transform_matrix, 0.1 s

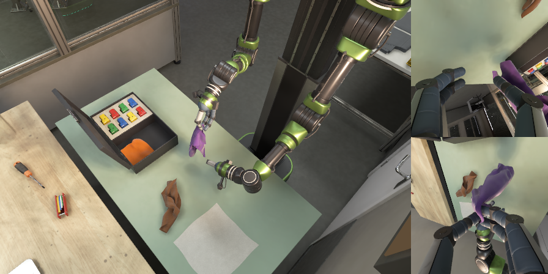R 541 -43 1177, 40 18 -90, -91 -4 -41, 0, tips 0 -6 144, 12 7 145, -12 7 145. L 543 58 986, -20 -61 -77, 54 -72 43, 50, tips 0 34 145, 12 -33 147, -12 -33 146. Base. Camera 994 427 2084, -39 -39 -83, -74 68 3
right matrix: 0.113 -0.910 0.399 0.541 -0.982 -0.041 0.184 -0.043 -0.151 -0.413 -0.898 1.177; gripper: 0.000; thumb: 0.000 -0.006 0.144; index: 0.012 0.007 0.145; middle: -0.012 0.007 0.145
left matrix: 0.818 0.540 -0.197 0.543 0.329 -0.721 -0.610 0.058 -0.471 0.435 -0.767 0.986; gripper: 0.050; thumb: 0.000 0.034 0.145; index: 0.012 -0.033 0.147; middle: -0.012 -0.033 0.146
base: 0.000 0.000 0.000

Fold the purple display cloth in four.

right index: 0.012 0.005 0.145
left matrix: 0.689 0.667 -0.283 0.552 0.424 -0.688 -0.588 0.040 -0.587 0.285 -0.757 0.984; index: 0.012 -0.034 0.147
